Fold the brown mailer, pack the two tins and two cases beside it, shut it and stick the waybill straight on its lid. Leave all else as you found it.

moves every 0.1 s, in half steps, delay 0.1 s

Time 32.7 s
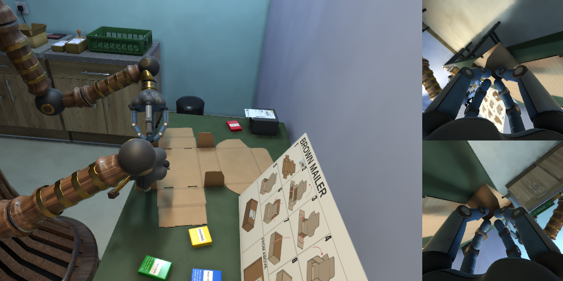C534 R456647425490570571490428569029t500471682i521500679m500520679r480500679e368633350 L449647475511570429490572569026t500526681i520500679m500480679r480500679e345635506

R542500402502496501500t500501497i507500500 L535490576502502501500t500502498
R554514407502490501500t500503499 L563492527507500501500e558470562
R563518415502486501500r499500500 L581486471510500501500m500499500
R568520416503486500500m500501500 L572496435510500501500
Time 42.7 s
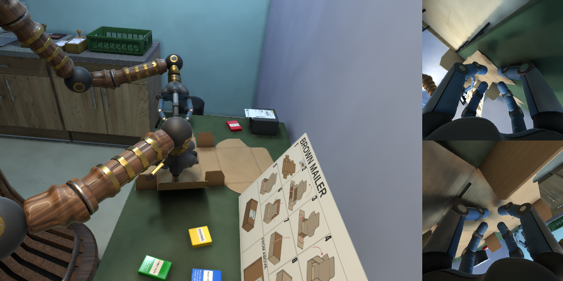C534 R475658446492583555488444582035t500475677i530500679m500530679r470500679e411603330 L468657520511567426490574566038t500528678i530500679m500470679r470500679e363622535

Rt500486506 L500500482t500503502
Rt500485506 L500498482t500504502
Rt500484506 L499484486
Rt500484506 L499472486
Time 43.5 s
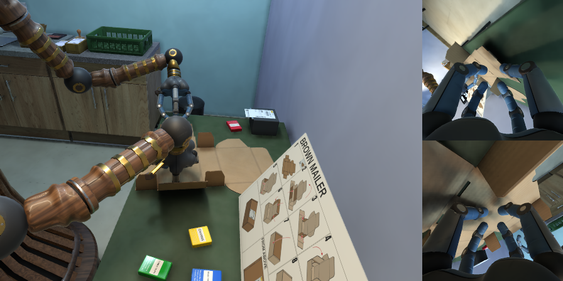C534 R475658446492583555488444582037t500473677i530500679m500530679r470500679e412603330 L468649516511568427490574567046t500535681i530500679m500470679r470500679e363623534

Rt500482507 L504462464497500500500t500493498
Rt500482507 L505460457t500494498
Rt500481507 L505464450t500495498
L505470450t500499500
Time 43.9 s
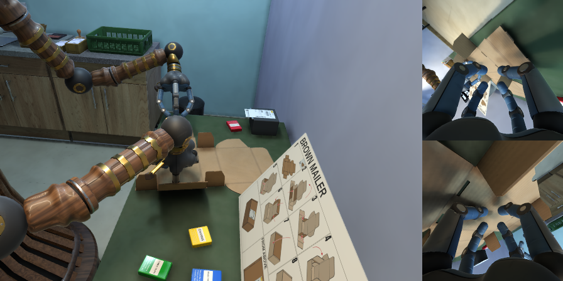C534 R475658446492583555488444582038t500472678i530500679m500530679r470500679e412603330 L469641509511568427490574567039t500528678i530500679m500470679r470500679e365623533

Rt500480507 L502474476t500502501
L496482507e504492514
L493504543e497490526
L489530566e488486539
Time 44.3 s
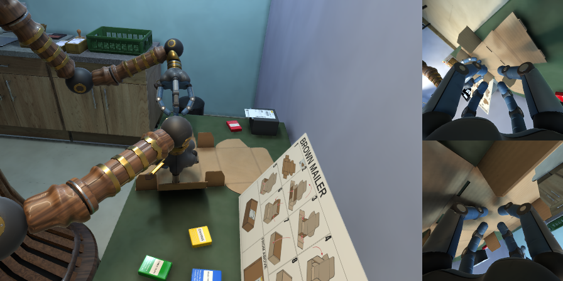C534 R475658446492583555488444582038t500472678i530500679m500530679r470500679e412603330 L469637506511567427490574566039t500529679i530500679m500470679r470500679e366622532

R497510500500500500500 L489546566e486488535
L491552555
Rt500480506 L494556532
L497556513
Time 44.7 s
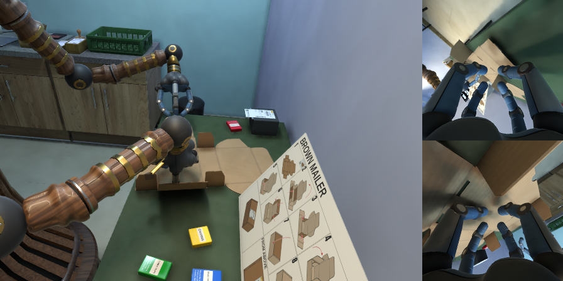C534 R475658446492583555488444582038t500472678i530500679m500530679r470500679e411603330 L467649520511566426490575566040t500530679i530500679m500470679r470500679e363621538

L498546499
L499534492
L499518492
hold
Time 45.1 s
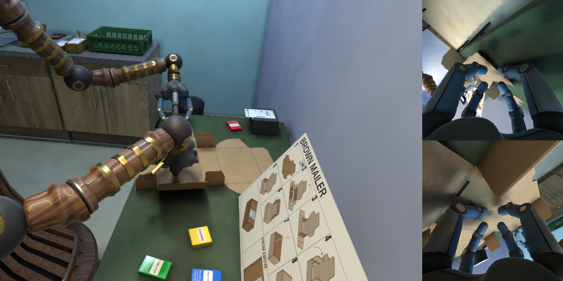C534 R475658447492583555488444582039t500472678i530500679m500530679r470500679e411603330 L467657520511567426490575566039t500529679i530500679m500470679r470500679e362622537

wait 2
Rt500481507 Lt500501500
L500500497
hold
L500500497t500502500
hold
Lt500502501
hold
L501498496
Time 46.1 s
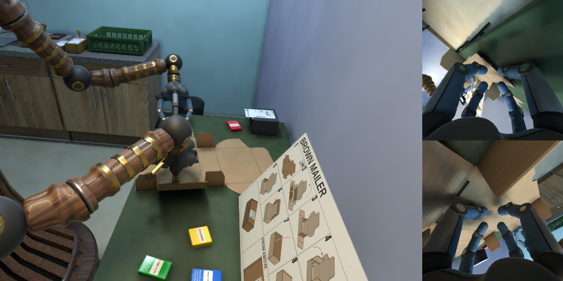C534 R475658447492583555488444582039t500472678i530500679m500530679r470500679e411603330 L467657519511567426490574566039t500529678i530500679m500470679r470500679e362622537

L501498490
Rt500482507 L500500484t500502501
L500500484t500502501
L501492483
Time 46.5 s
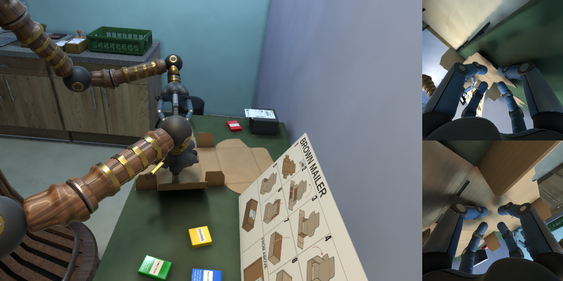C534 R475658446492583555488444582038t500472678i530500679m500530679r470500679e411603330 L468657518511567427490574566040t500530679i530500679m500470679r470500679e362622536

L502482476
L503472466500500500500
Rt500482506 L505464457503500500500t500496499
L504458451512502502500t500496499
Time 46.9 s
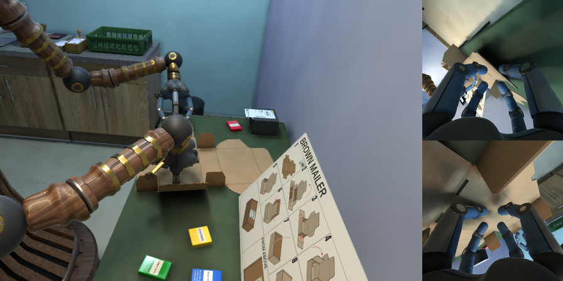C534 R476657446492583555488445583040t500471679i530500679m500530679r470500679e412603329 L468652513511568428489573567043t500533680i530500679m500470679r470500679e362623535

Rt500483506 L504452454526500503500t500497499
Rt500483506 L506452453533500504500t500497499
L508452447535500505500t500497499e535480514
Rt500484506 L508456444535500505500t500497499e542468530
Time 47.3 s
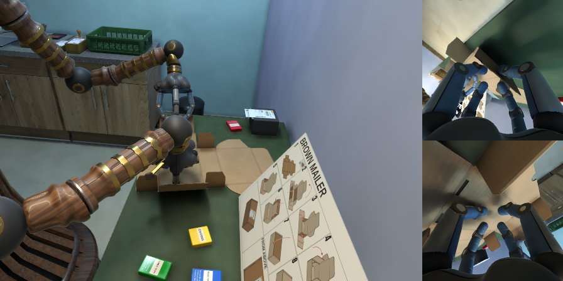C534 R476658446492583555488445583039t500471678i530500679m500530679r470500679e412603329 L470643503509582443488558581041t500531679i530500679m500470679r470500679e365622533

L507458441535502505500t500497499e549456541
L509464437535502505500e561444543
L508472431535500505500e572436539
Rt500485505 L509478427535500505500e582426530
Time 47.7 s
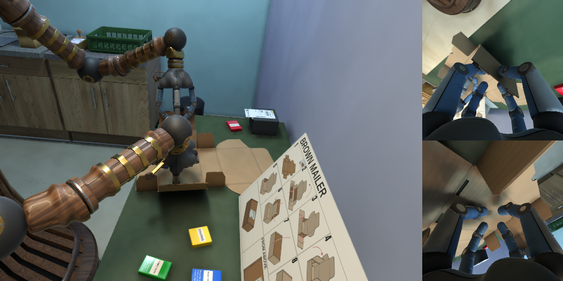C534 R476658446492583555488445583039t500471678i530500679m500530679r470500679e412603329 L472635491505595468486533593039t500529679i530500679m500470679r470500679e376613541

L510484425535502505500e592418514
L509492424535502505500e598412498
L509500421533500504500e600410480
Rt500485506 L507504438526500503500t500499499e577430473
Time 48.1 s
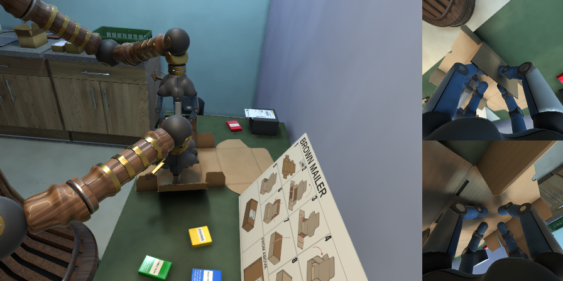C534 R476658446492583555488445583039t500471678i530500679m500530679r470500679e412603329 L474633475501600495485505599040t500529679i530500679m500470679r470499679e396595545

L503502471e535468483
L498478506500500500500r500501500e513470516
L494438532e515430551
L485430534495496493500i498500499m500501499r502501499e506422568
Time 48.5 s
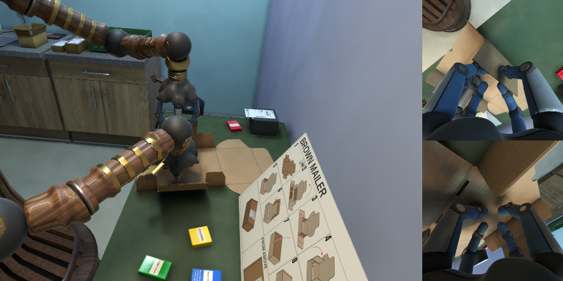C534 R476658446492583555488445582039t500472678i530500679m500530679r470500679e412603329 L475630471500600504485496599040t500529678i530500679m500470679r470500679e406584543

Rt500485506 L468462520493486484500t500494497i490500495m500510495r511500495e480454567
R493496505 L455492504492480478500t500492496i487500494m500513494r513500494e459498555
R495468503 L454498498492480475500i489500495m500511495r512500495e451526540
R504440493494502501500 L453500497491480474500t500505503i507500504m500493504r494500504e446540530
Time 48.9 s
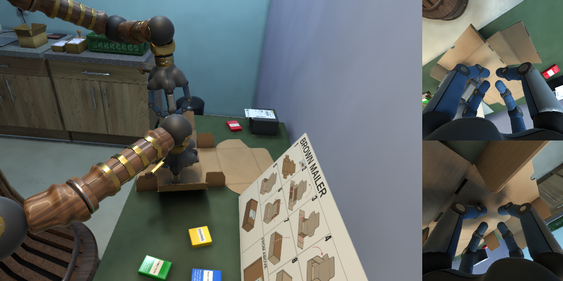C534 R475656446492583555488445582044t500466681i530500679m500530679r470500679e412603329 L468623474513599501474503597023t500523675i520500674m500480674r480500674e403574557

R518420476483504502500t500501500 L453500497492480472500t500501501i501500501m500499501r500500501
R528426469475508505500t500511497i499500500m500499500 L453498497493480474500t500505503i507500504m500493504r492500504
R535452474474516509500t500517494i493500497m500493497r507500497 L454500496492480475500t500499500i499500500m500501500r501500500
R538474482474520512500t500511497i498500500m500498500r502500500 L456504497492480475500t500495498i492500497m500508497r508500497
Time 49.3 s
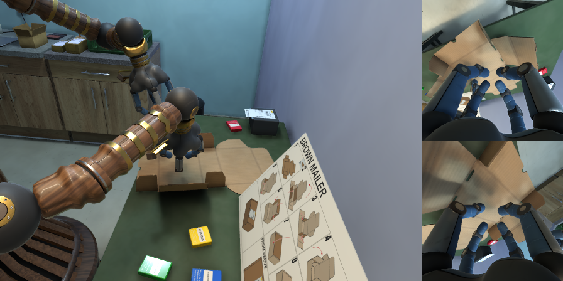C534 R480642441493590543494456590044t500465681i529500679m500529679r470500679e420593328 L459623473533594499461515591030t500526677i524500677m500476677r477500677e391583563

R537486484474524515500t500507497i497500499m500496499r503500499 L457506498493480474500t500501501i501500501m500499501r499500501
R536490485474524515500t500508496i491500496m500491496r509500496e550450539 L459508499493480474500i505500503m500495503r494500503
R534494487476524514500t500501500i500501500m500499500r500500501e548452543 L462512499493478474500r492500503
R534494487476524514500t500503499i496500498m500496498r504500498 L466520503493478474500t500501501
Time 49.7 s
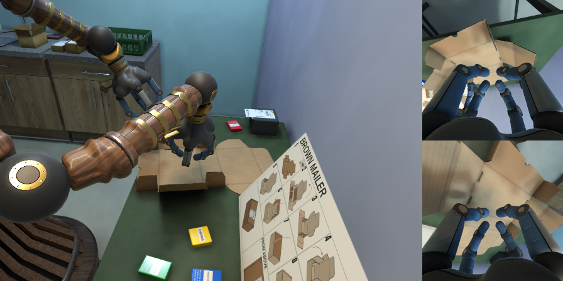C534 R488639437488596527514475596024t500478676i522500676m500522676r478500676e431582335 L451624473552585500452529583031t500526678i524500678m500476678r476500678e378593565

R534494487476526514500t500505498i493500497m500493497r507500497 L472528505493480474500
R537494487476526514500t500497501i504500502m500504502r497500502 L477532509493480474500
R537494487476524514500t500494503i506500504 L481538513492480475500
R534494487477524515500m500508504 L483542514492480475500
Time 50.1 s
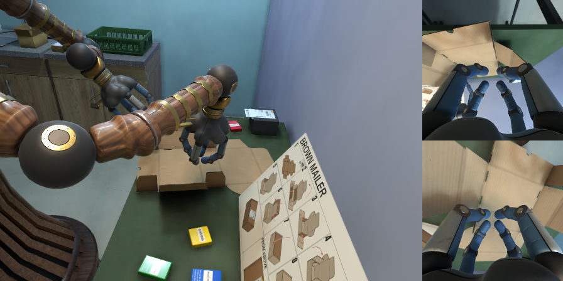C534 R497638434481597512535495594024t500477677i522500676m500521676r478500676e440574345 L446630475568573505447544573033t500527679i526500679m500474679r474500679e364601566

R534494487476524514500 L484544516493480474500
R537496484476524514500 L487534510495484478500
R537496484476524514500 L492516504
R527496489481518510500r499500500 L497502500
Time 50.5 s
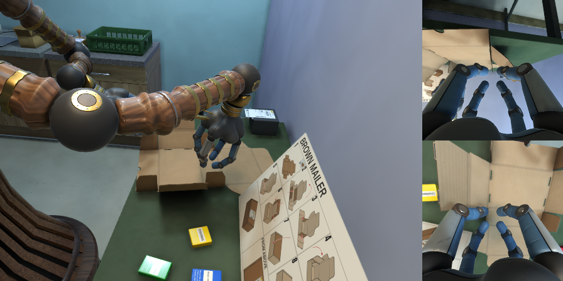C534 R505637430471596499551516584034t500473679i526500679m500526679r474500679e446566359 L444638478578561512447556563033t500527679i526500679m500474679r474500679e352605566

R511498493490508502500
hold
L497498497
R496498499500500500500
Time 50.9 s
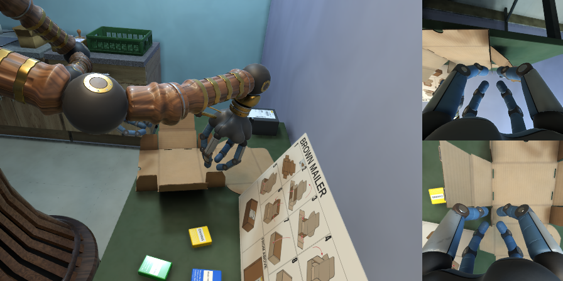C534 R507637429468595495555523580034t500473679i526500679m500526679r473500679e448562367 L444638478578561512447556564033t500527679i526500679m500474679r474500679e352605566

hold
hold
R501516498 L501516498
R504534498 L505532497
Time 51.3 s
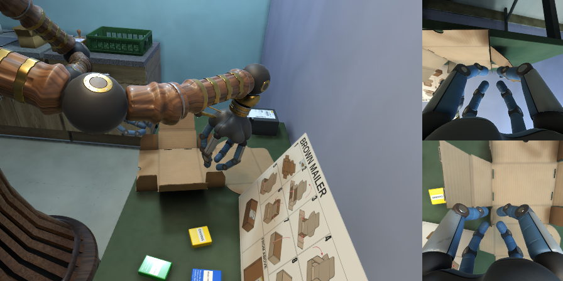C534 R507637429468594495555523580034t500473679i526500679m500526679r473500679e448562368 L444638478578561512447556564033t500527679i526500679m500474679r474500679e352605566

R504540498 L505540497
R505538497 L505538497
R505536497e500502528 L504538498
R504534498 L504536498
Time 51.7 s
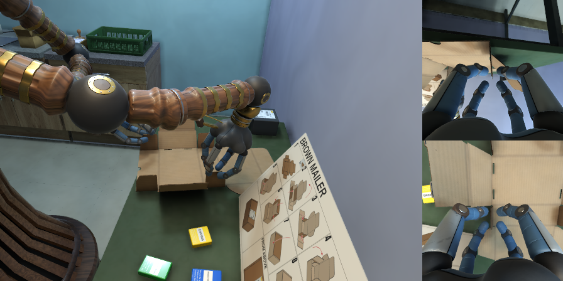C534 R509647429467594495555524580034t500473679i526500679m500526679r473500679e447564372 L446647478578561512447556564033t500527679i526500679m500474679r474500679e351606565

R501520498 L501522498
R498506499
hold
Rt500504500i497500500m500497500r502500500 Lt500497500i497500500m500503500r503500500
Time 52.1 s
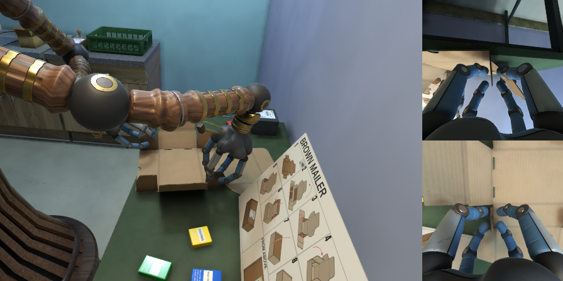C534 R510651429467594495555524580034t500473679i526500679m500526679r473500679e447565375 L446651478578561512447556564033t500527679i526500679m500474679r474500679e351607565

Rt500509500i491500500m500492500r508500500 Lt500492500i491500500m500509500r508500500
Rt500513500i487500500m500488500r512500500 Lt500488500i487500500m500513500r512500500
Rt500507500i489500500m500488500r512500500 Li491500499m500509499r509500500
Rt500506499i493500499m500494499r506500499 Lt500493496i489500494m500510494r510500495
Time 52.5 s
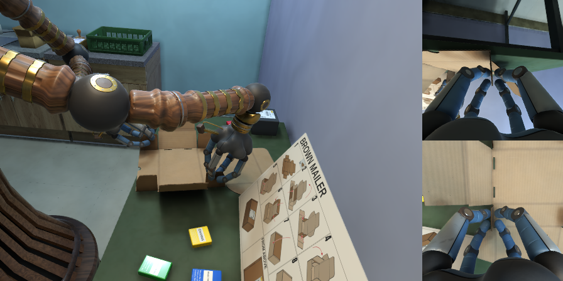C534 R510650429468594495555523580015t500483680i517500680m500518679r481500679e447565374 L446651477578561512447556564015t500517679i518500680m500483680r482500679e351607565

Lt500498499i496500499m500503499r503500499
Rt500507497i493500496m500494496r506500496 Lt500497499i495500498m500504499r506499498
Rt500509495i487499493m500488493r511500494 Lt500490496i486501493m500513494r514499493
Rt500510494i486499491m499486492r512500493 Lt500483489i475501483m500524484r525499483
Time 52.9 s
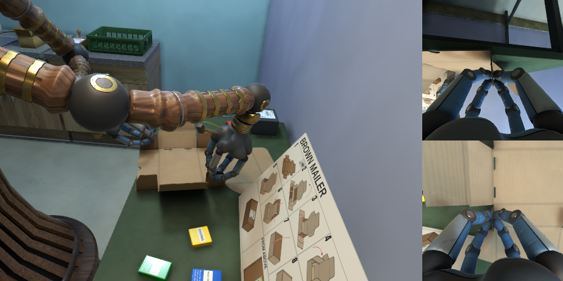C534 R510650429468594495555523580008t500487679i513501679m500514678r487500677e447565374 L446651477578561512447556564007t500513678i514499679m500487678r486501678e351607565

Ri487499492 Lt500483489i474501482m500524483r525499483
Rt500508495m499488493 L498498499t500487491i478502485m500521486r521498486
Rt500509495m499487493r510501494 Lt500488493i480502487m500519488r519498488
Ri487499492 Lm500518488r518498488
Lt500488493i481502488r518498489
Lt500489493m500517489r517498489
hold
Li482502489r516497490
Lt500489494m500516490
R497498497 Li483503489
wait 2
Lt500490494i483503490r515497491
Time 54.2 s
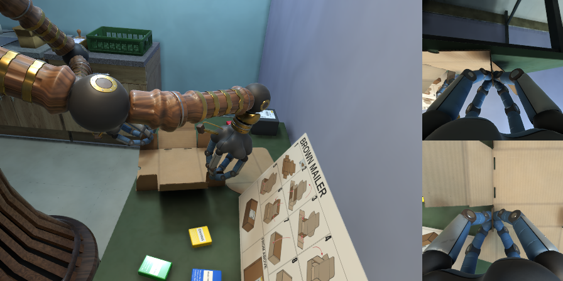C534 R510651429468594495555523580005t500488678i512501678m501513678r488500677e447565374 L446651477578561512447556564003t500512677i512499677m500489677r488501677e351607565

Ri487498492r510502494
R497496500501498496500 L498496493500496503500t500491494i484503490m500515491r514497492
R499494504502492491500 L499494486499492507500m500514491
R495494503502492486500 L503492484498492514500r513496492
R487492500504496477500 L509492489496494523500t500490494i484503490m499515491r514496492
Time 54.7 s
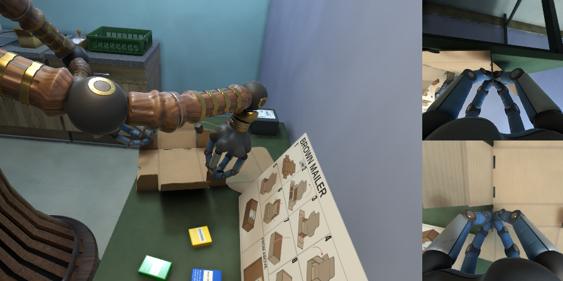C534 R510650430472596494553520582005t500488678i512501678m500513678r488500677e447565372 L446651476575565514442554561004t500512677i512499678m500489677r488501677e352609562

R480492496506498471500 L514490496495496527500t500489494i483503489m499516490r515496491
R477490494507498470500i488497493m499488493 L518488500494500529500
R474492494507498470500e474522419 L520488504493500533500
R473494495507500467500e470522420 L522490505493500536500e544504472
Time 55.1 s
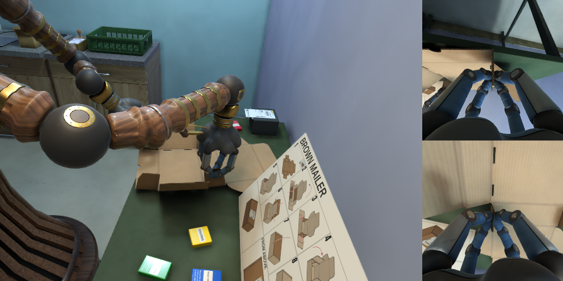C534 R506649429497600498555503584004t500489678i512502678m500513678r488499677e442571350 L450649476556582512429541558004t500513678i512500678m501489677r489501677e358613555

R471496494508500465500e465528426 L525492505493500536500m498515491r513496492e550498471
R468498494508500465500t500507496i489495493r511504493e460532433 L527494505492498535500e553494471
R468500494508500465500e459534440 L527496505492498535500i484501490m496514491r511497493
R470500496508498465500e457534446 L526498503493500536500
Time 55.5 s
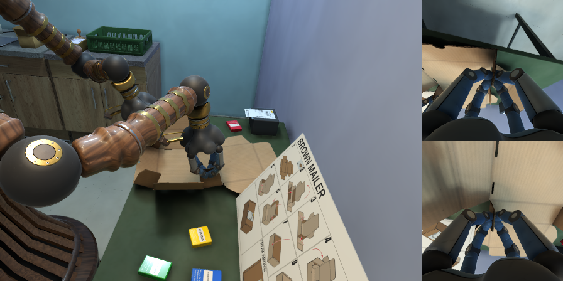C534 R502648428521598503554486583004t500489678i511502678m500513678r487499677e436576337 L454648477535593507421525556004t500513678i512501678m503489677r490501676e366612550

R469504497510498464500i489493494e454536452 L527500505493500536500t501488493m494514492r509497495e571468486
R469508497508500462500 L527504505492498535500e579444506
R470512498507500470500r512506493 L527508505492498535500e581434513
R473512498504498480500 L529512506492498535500e576436506
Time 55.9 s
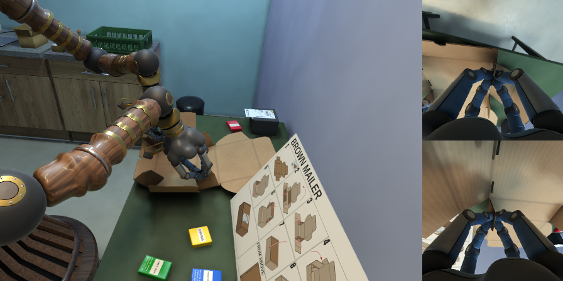C534 R497649427546588509548467581004t500489678i511503678m500513678r487499677e426584326 L458649477508600502417506556005t500513678i512501678m503489677r490500677e380605549

R471518497502498491500 L527516505494498526500e560446503
R471526497i489491493m500488493r512507493 L525522505t501489493i484500490m493514491r509499495e536464504
R470532498 L523526504499498502500e517486498
R471536497 L522530505t501489493m493515490e506500492
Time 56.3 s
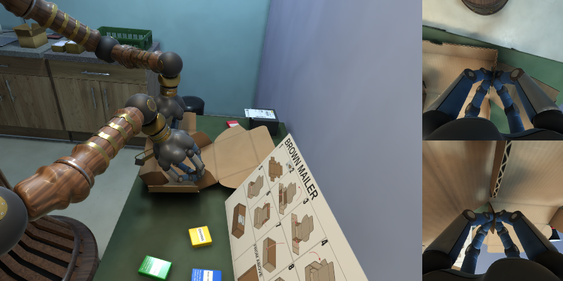C534 R493651426553584511545462581004t500490677i511504678m499514678r486500677e420588321 L464651478493600499417494556004t500512677i512500677m503488677r489500677e393593550

R476540498i488496493m501486492r512500493 L517534504t501488493i483501489m493517489r511499493e502504491
R481540497 L513536503t501487492i481501488m492519488r512499492
R487534497 L509530502t501487492i480502487m492520487r513500492
R494524498t500507496i487495492m501485491r513502493 L502522501t502487492m492521486
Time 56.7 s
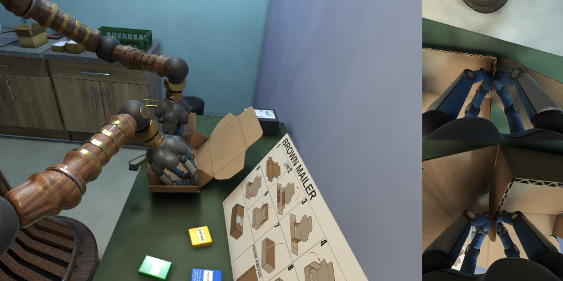C534 R488656425553584511545462581003t500491677i511505677m499514678r487498677e416592320 L468656479492600498417494556004t500511676i511499677m502488677r490500676e395593548

Lt502487492i479502487m492522486r514500491
Rr513503493 Lt502487492r515500491
Ri487494492 Lt502486492i479502486m492522485
R503508500 L496510499t502487492m492523485
R503500500 L496508499t502487492
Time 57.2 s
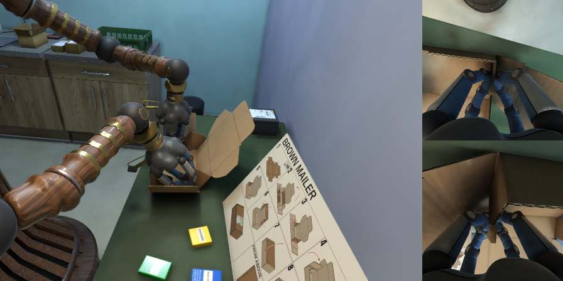C534 R488656425552584511545462581003t500491677i510505677m498513678r487498677e416592320 L468656479493600498417495556004t500511676i511499677m502488677r490500676e395593549

R510498501 L496506499t502487492i480502487r514500491
R520500504 Lt502487492r514500492
R527502505 Lt502487492m491523485
R532502506 Lt502487492
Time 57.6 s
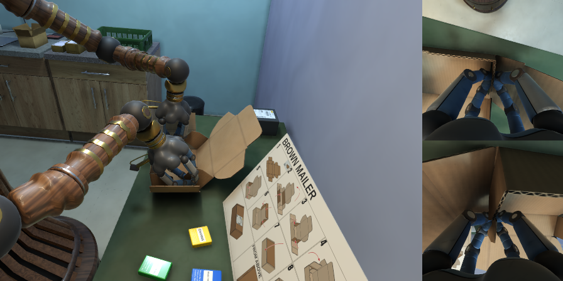C534 R491656426552585511545462581003t500490677i510504677m498513678r487498677e418591322 L468656479492600498417495556004t500511676i511499677m502488677r489500677e395593549

R526504503498500499500 Lt502487492m492522485
R514506499i488494493r512501493 Lt502487492
Lt502487492
R505506497 Lt502487493i481503488
